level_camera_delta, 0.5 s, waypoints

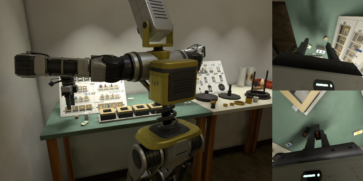R 127 313 1166, 0 100 0, -96 0 27, 20. L -373 327 922, 0 100 0, -6 0 100, 59. Base. Camera 429, 0 26 97, 100 2 0

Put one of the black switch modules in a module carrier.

R409502356499440501490 L500500500 B500500500
